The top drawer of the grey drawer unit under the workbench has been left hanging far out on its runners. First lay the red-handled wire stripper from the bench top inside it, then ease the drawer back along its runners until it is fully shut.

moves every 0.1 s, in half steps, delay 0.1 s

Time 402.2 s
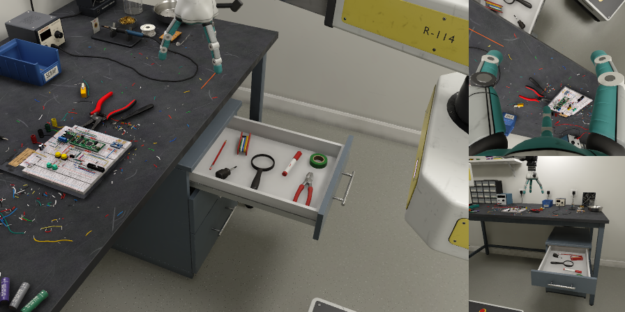C539 R481630504501600499461500408142t500418647i571541647m429541647e500568488

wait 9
R498500500
R488500502500508500500t500504500i497498500m503498500
R473500507500516500500t500507500i494496500m506497500
R455500512500524500500t500510500i491495500m509495500
R444500514500532500500t500510500i491495500m509495500
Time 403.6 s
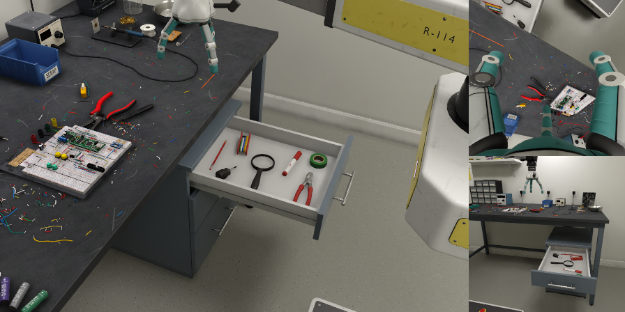C539 R478630505501600499456500410141t500422647i568539647m432539647e498568489

R440500515500536500500t500509500i491495500m509495500
R438500517500536500500t500507500i491495500m509495500
R438500517500536502500t500505500i491495500m509495500
R438500515500536502500t500505500i491495500m509495500
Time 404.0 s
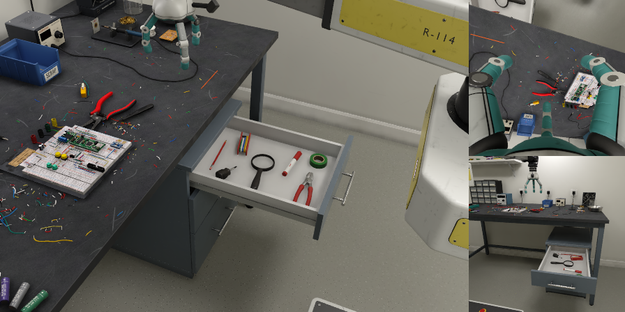C539 R466630508501600499436500423116t500434647i557533647m443533647e486568493

R440500515500536500500t500506500i491495500m509494500
R440500515500536500500t500507500i491495500m509494500
R438500515500536500500t500508500i490494500m509494500
R438500515500536502500t500508500i490494498m510495498
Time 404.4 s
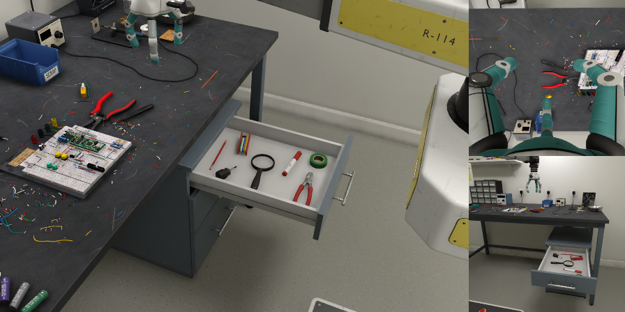C539 R453630511501600500418500443095t500440647i546527647m454527647e474568497

R438500517500536502500t500508500i490494494m510494494
R440500517500536500500t500508500i490494490m510494490
R440500515500536500500t500508500i491495488m510494488
R438500515500536500500t500509496i492495491m508495491
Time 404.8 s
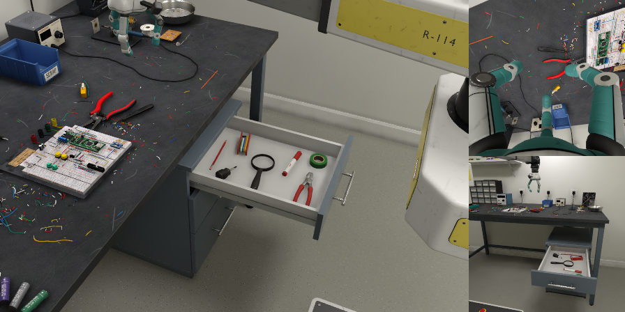C539 R440630514500600500406500466070t500450647i534519642m466519642e461568500

R438500515500536502500t500510492i497498495m503498495
R438500515500536502500t500511488i497498498m503499498
R440500515500536500500t500511489
R442500517500534500500t500509495i496498498m504498498
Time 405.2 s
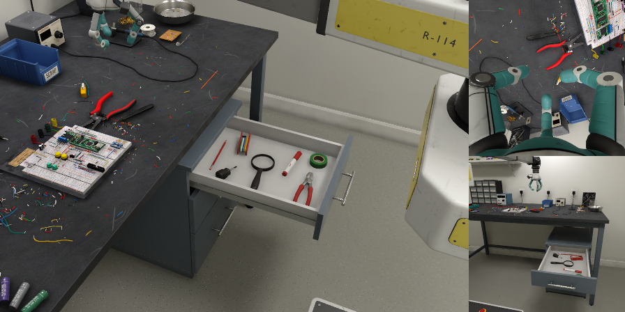C539 R427630518500600500400500492051t500462640i527515633m473515633e449568504

R452500513500528500500t500507501i488493494m512493494
R463500509500520502500t500496502i500501500m499500500
R480500504500512502500t500499498i503502502m497502502
Rt500500496i506504503
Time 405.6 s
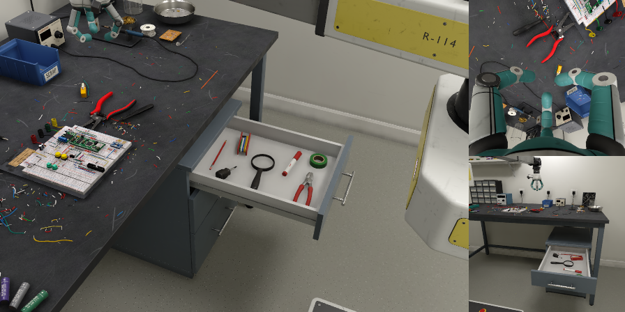C539 R417630520500600500401500512034t500471636i519511630m481511630e438568507

Rm497502501
hold
hold
R500506502e498506502
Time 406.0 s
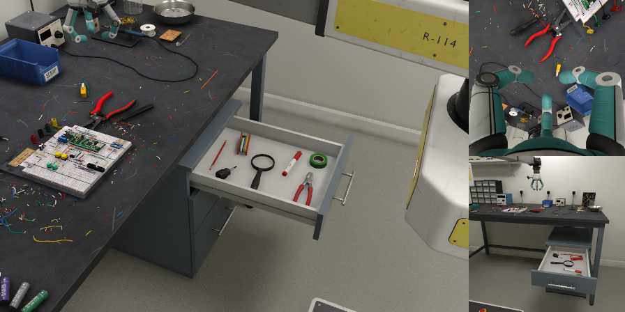C539 R416630520500600500401500514043t500471632i525515633m475515633e438568507

R500518502e498518502
R500532500e498532502
R500542500e498540500
R500552500e498544500
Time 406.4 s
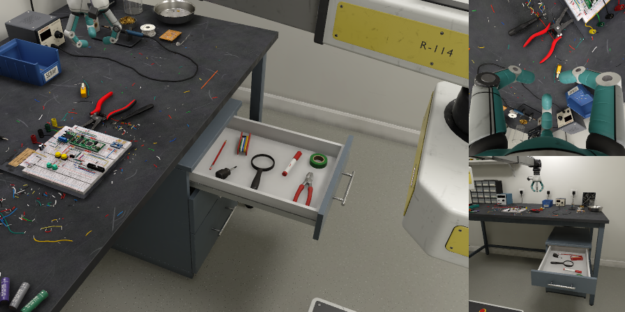C539 R416634521500600500401500514043t500471632i525515633m474515632e438571507

R500558500e498546500
R500560500e498546500
R500560500e498546500
R500558500e498546500
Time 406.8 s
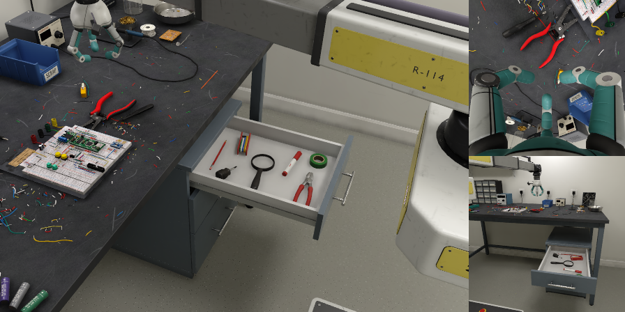C539 R416644521500600500401500514043t500471632i525515633m474515632e438581507

R500560500e498546500
R500560500e498546500
R500560500e498546500
R500560500e498546500
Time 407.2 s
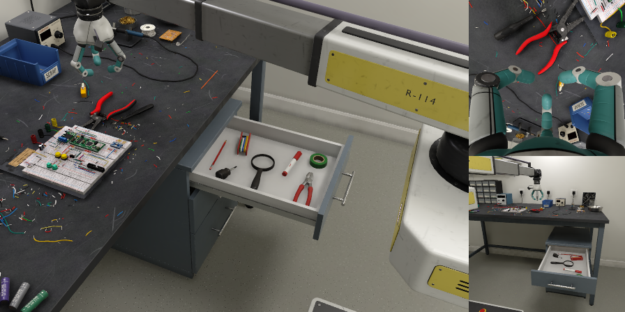C539 R416654521500600500401500514043t500471632i525515633m474515632e438591507

R500558500e498546500
R500558500e498546500
R500560500e498546500
R500556500e498546500
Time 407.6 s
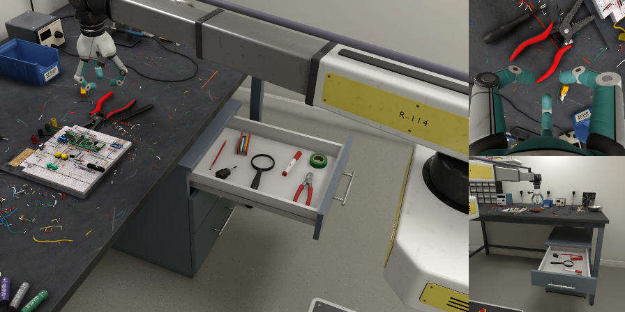C539 R416664521500600500401500514043t500471632i525515633m474515632e438601507

R500546500e498546500
R500532500e498532500
R500514500
hold
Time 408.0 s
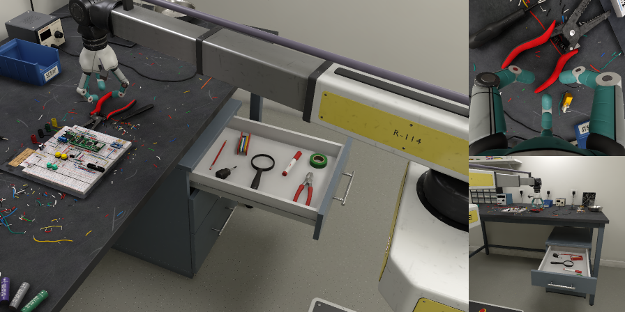C539 R416672521500600500401500514043t500471632i525515633m474515632e438610507

hold
hold
hold
R479500494500496500500
R460500491500492498500
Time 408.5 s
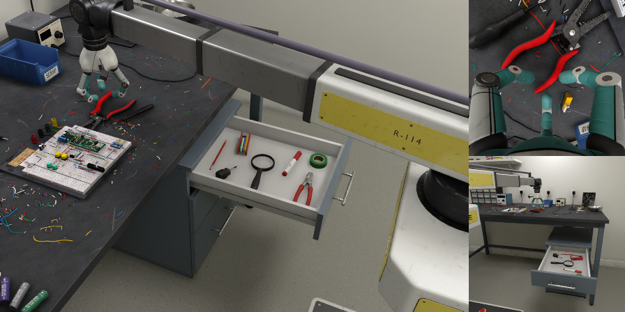C539 R416672521500600500401500514043t500471632i525515633m474515632e438611507

R466500492
R487500498500498500500
hold
hold
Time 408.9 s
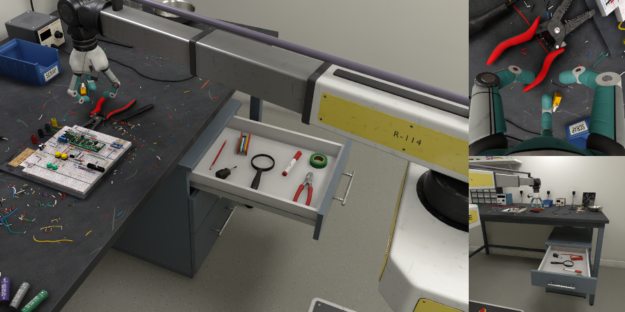C539 R410672519500600500401500511043t500471632i525515633m474515632e432611506

hold
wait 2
R500502500
R500504500
R500506500
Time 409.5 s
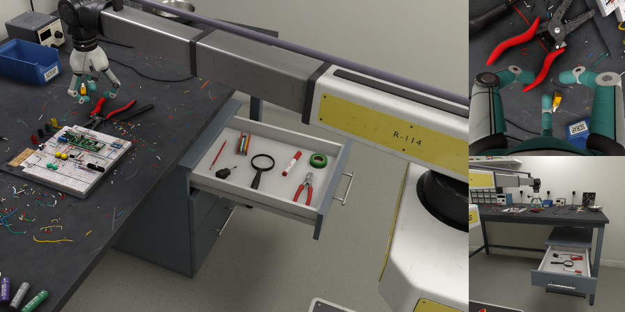C539 R410672519500600500401500511043t500471632i525515633m474515632e432611506

R500506500
R500506500
R500506500
R500506500
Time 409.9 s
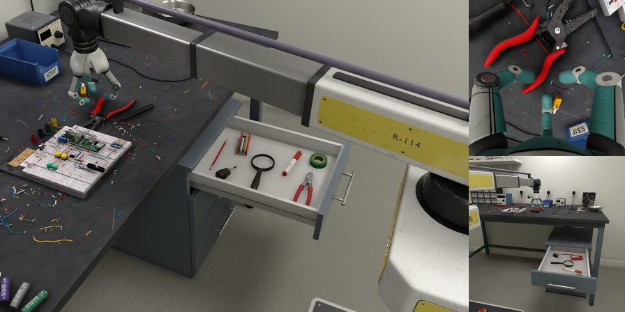C539 R410674519500600500401500511043t500471632i525515633m474515632e432612506

R500508500
R500510500
R500510500
R500510500
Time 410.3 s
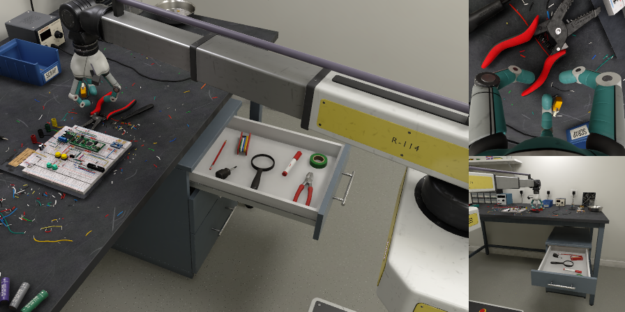C539 R410675519500600500401500511043t500471632i525515633m474515632e432614506

R500510500
R500510500
R500510500
R500510500
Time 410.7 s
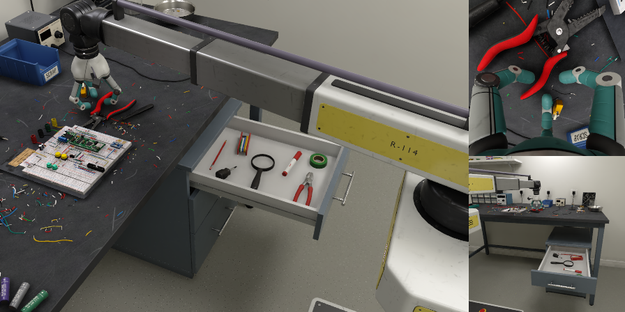C539 R410677519500600500401500511043t500471632i525515633m474515632e432616506

R500512500
R500510500
R500510500
R500498500e500498500
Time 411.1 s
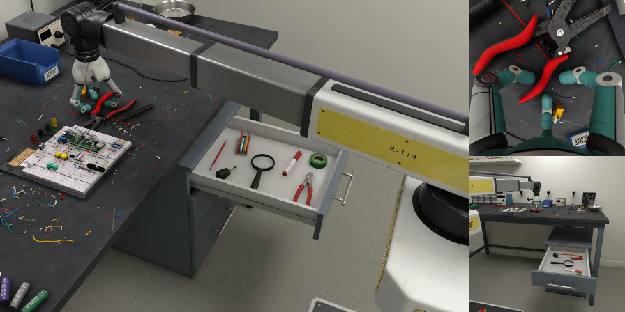C539 R410679519500600500401500511043t500471632i525515632m474515632e432618506

Rt500499502
Ri501499502m500500502
Rm500500501
hold
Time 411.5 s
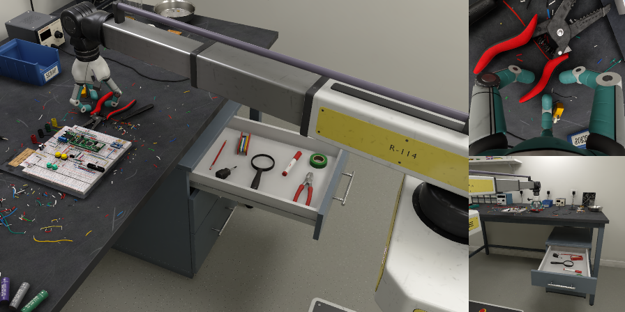C539 R410679519500600500401500511044t500470633i526515633m474515633e432618506

Rt500504500i498499500m502498500
Rt500506500i496498500m505497500
hold
Rt500504500i496498500m505497500
Rt500503500i496498500m505497500
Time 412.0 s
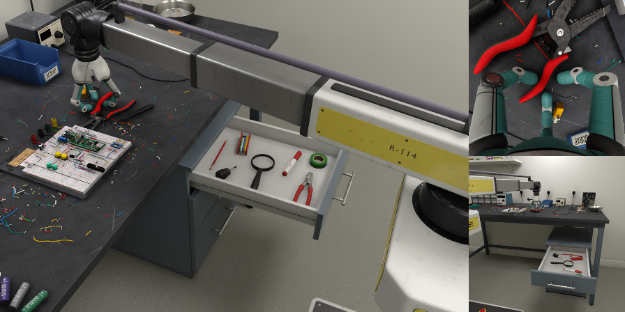C539 R410679519500600500401500511034t500476633i522513633m478512633e432618506

Ri496498500m505497500
Rt500503500i496497500m505497500
Rt500503500i496497500m505497500
Rt500503500i496497500m505497500
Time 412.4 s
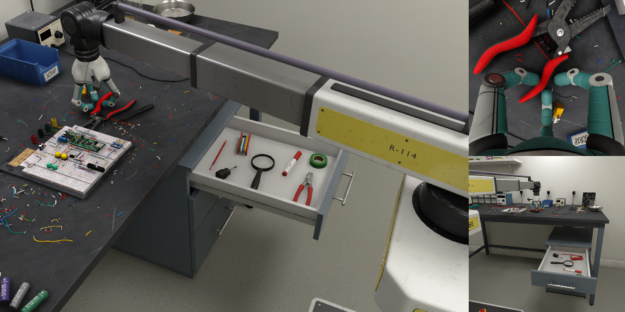C539 R410679519500600500401500511025t500479633i518510633m484509633e432618506

Rt500499500i496498500m505497500
Ri496498500m505497500
Ri496498500m500500499
Ri496498500
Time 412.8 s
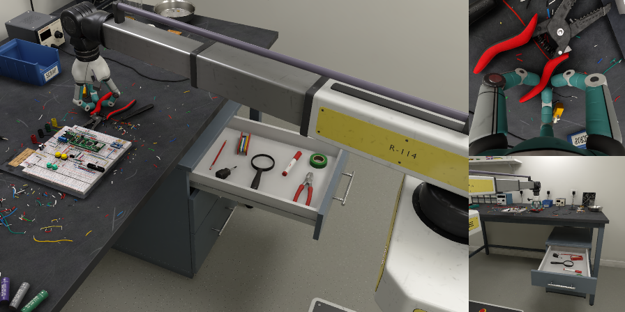C539 R410679519500600500401500511018t500479633i514508633m489507633e432618506

Ri496498500
R500500500i496498500
Ri496497500
Rt500503499i498499498m501499499
Rt500507497i494496495m507496496
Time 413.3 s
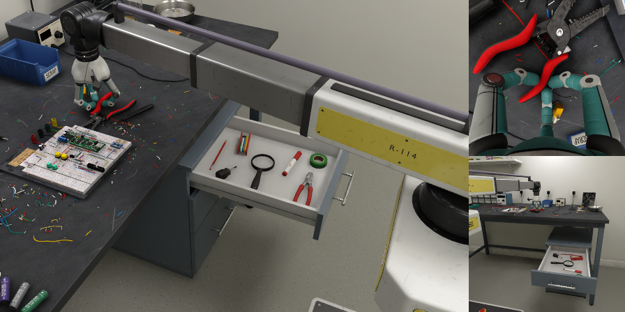C539 R410679519500600500401500511016t500478633i509505633m487507632e432618506

Rt500512494i489493490m512493491
Rt500512493i487492489m513492490
Ri489492490m510493492
Rt500512494i489491491m510492492
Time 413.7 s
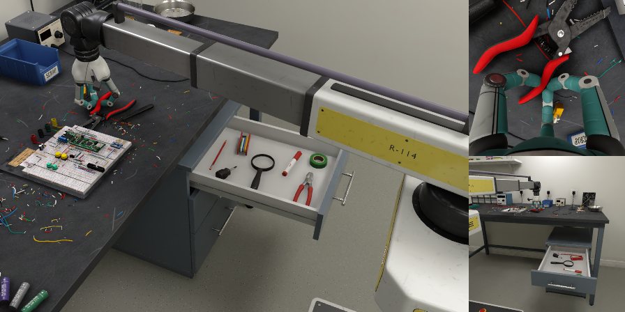C539 R410679519500600500401500511008t500482631i506505630m492506630e432618506

hold
Ri490491491
hold
R500498500
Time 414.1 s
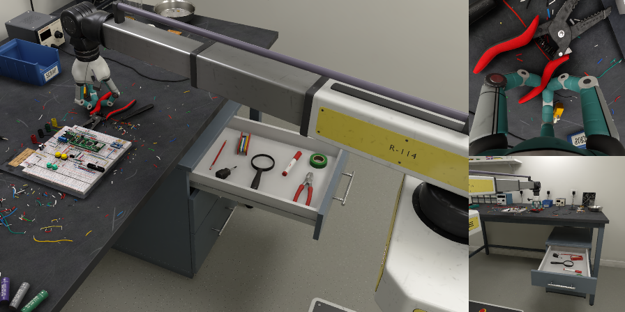C539 R410679519500600500401500511008t500482632i505505631m493506630e432618506

R500486500e500486500
R500468500e500468500
R500452500e500456500
R500446500e500452500
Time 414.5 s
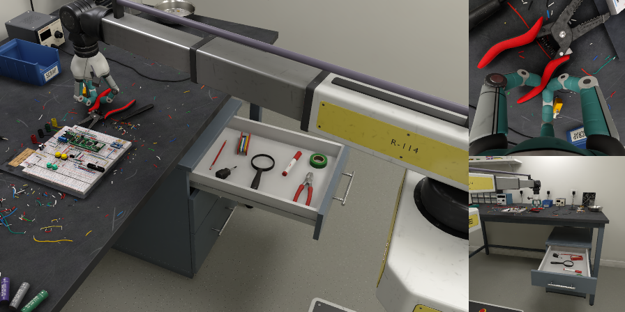C539 R410675519500600500401500511008t500482632i505505631m493506630e432615506

R500450500t500512492i491490491m508491492e500454500
R500462500e500462500
R500480500
hold
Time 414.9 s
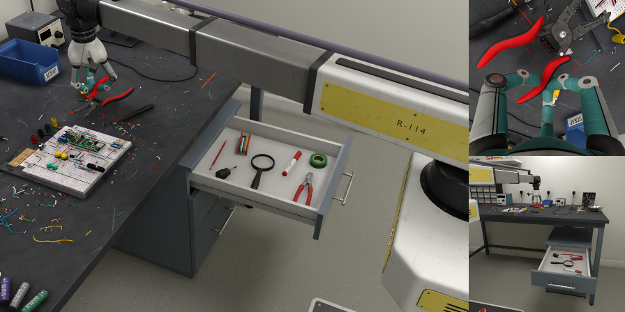C539 R410666519500600500401500511008t500482632i505505631m493506630e432605506

hold
Ri492489492
hold
R504500501
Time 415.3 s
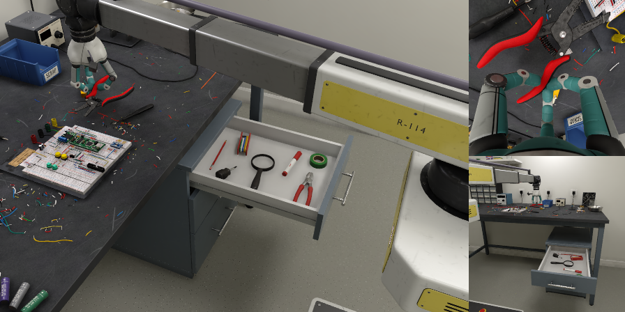C539 R410666519500600500401500511008t500482632i505505631m493506630e432605506

R523500504
R545500510500498500500
R575500519500496500500
R594500524500496500500
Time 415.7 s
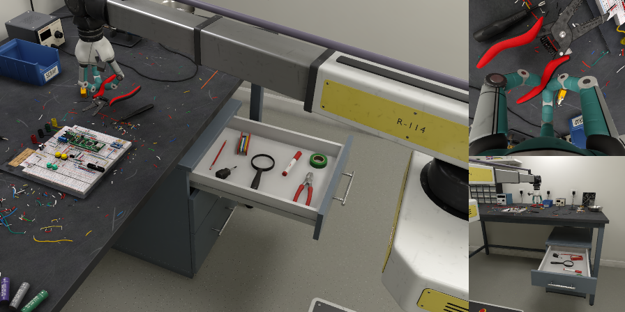C539 R416666521500600500400500510008t500482632i505505631m493506630e437605507

R604500526500496498500
R604500526500496498500
R604500526500496500500t500513491i493489492
R606500525500496500500
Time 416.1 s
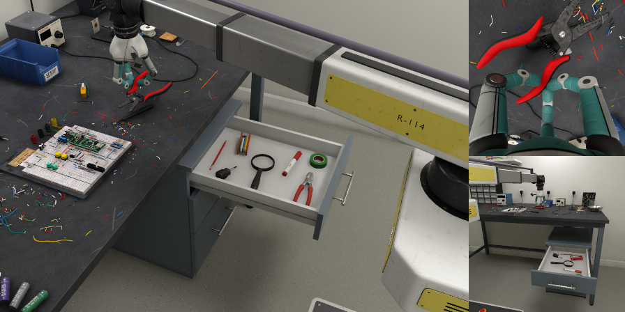C539 R438666526500600500400500507008t500482632i505505631m493506630e456605511

R606500525500496498500
R604500526500496498500
R604500526500496498500
R604500526500496500500
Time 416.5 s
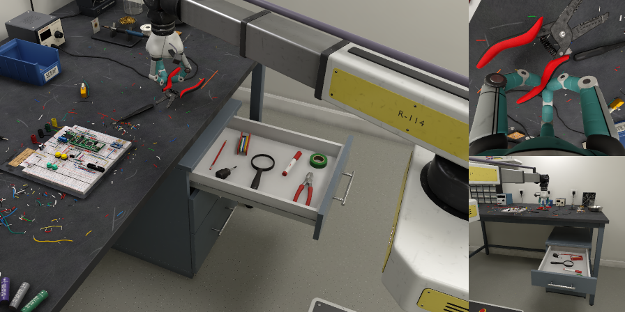C539 R460666532500600500400500504007t500482632i505505631m493506630e476605514

R604500526500496500500i494489493m507491493
R604500526500496498500
R604500526500496498500
R604500526500494498500
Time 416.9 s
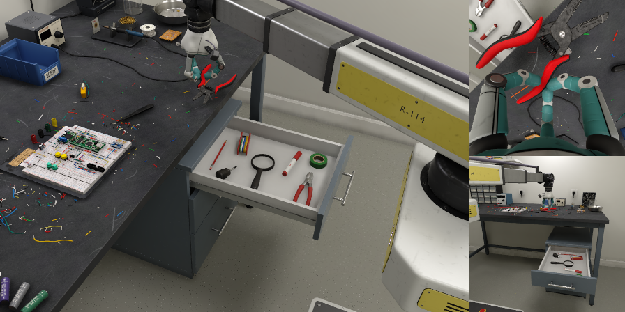C539 R482666537500600500400500501007t500482632i505505631m493506630e497605518

R604500526
R604500526502496500500
R604500526502496500500
R604500526500496498500
